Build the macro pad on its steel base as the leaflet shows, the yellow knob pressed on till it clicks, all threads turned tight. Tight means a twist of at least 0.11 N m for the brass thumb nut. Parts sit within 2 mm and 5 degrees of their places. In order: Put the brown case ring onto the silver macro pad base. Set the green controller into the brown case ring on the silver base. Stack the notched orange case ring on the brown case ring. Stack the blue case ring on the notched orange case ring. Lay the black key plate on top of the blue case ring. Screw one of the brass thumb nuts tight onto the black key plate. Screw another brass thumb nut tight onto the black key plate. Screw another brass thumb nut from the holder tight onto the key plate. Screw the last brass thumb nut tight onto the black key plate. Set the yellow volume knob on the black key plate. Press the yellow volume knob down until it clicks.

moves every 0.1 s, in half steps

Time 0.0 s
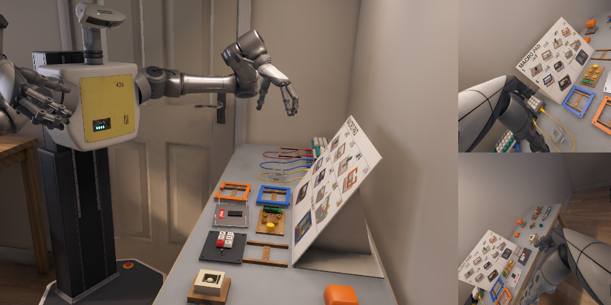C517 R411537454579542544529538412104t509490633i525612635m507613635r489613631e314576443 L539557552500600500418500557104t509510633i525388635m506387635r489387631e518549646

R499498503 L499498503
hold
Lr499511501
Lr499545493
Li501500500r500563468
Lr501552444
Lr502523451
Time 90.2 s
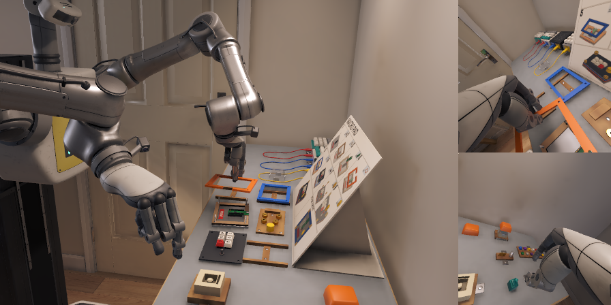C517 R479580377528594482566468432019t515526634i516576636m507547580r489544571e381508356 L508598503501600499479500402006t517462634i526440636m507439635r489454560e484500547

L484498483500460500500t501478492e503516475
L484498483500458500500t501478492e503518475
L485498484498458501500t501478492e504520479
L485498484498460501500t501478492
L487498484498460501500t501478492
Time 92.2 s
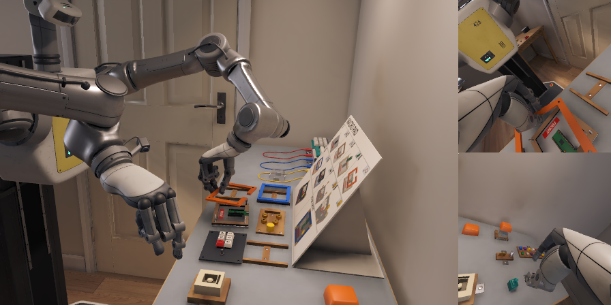C517 R479580377528594482566468432019t515526634i516576636m507547580r489544571e381508356 L495601484501600500595499467006t517462634i526440636m507439635r489454560e489515542

L487510488498460501500t501478492
L490514491498462501500t501478492
L493516494498468501500t501478492
L495520498500478500500t501478492
L496518502t501478492
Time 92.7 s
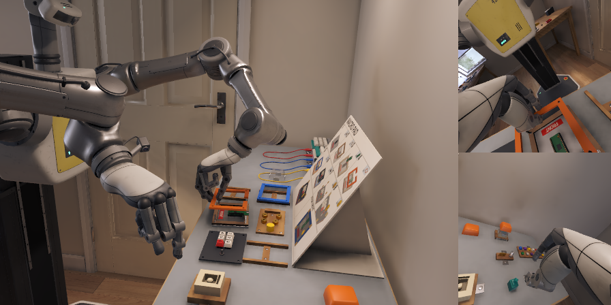C517 R479580377528594482566468432019t515526634i516576636m507547580r489544571e381508356 L493605482500600501600500494006t517462634i526440636m507439635r489454560e491518547

L497508503499496498500t501478491i497512495
L499500503t501478491
Lt501478492
Lt501478492
L502502504499500503500t501478492
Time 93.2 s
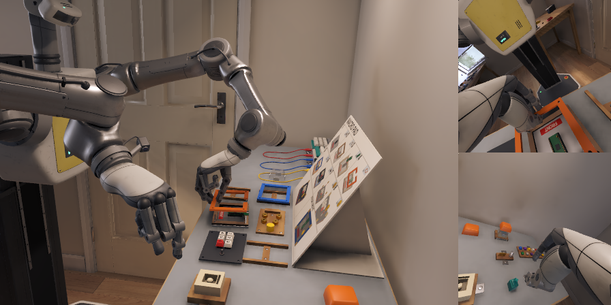C517 R479580377528594482566468432019t515526634i516576636m507547580r489544571e381508356 L493606482501600501600499495006t517462634i526440636m507439635r489454560e491518547

L505510507500496504500t501478492
L506514509500496504500t501478492
L505514507t501478492
L502510504t501478492
L499510503500498500500t501478492
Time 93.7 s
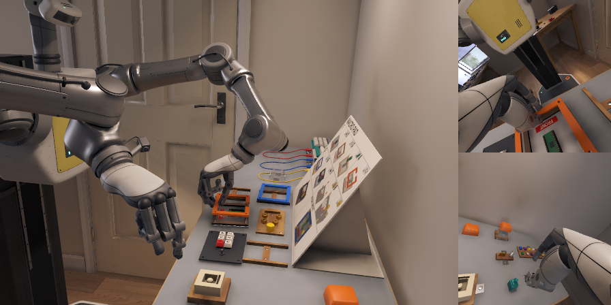C517 R479580377528594482566468432019t515526634i516576636m507547580r489544571e381508356 L494609483498600500600502497006t517462634i526440636m507439635r489454560e492522548

L497510503t501478492e501506491
L499510503500500500500t501478492
L499506503t501478492
Lt501478492
Lt501478492
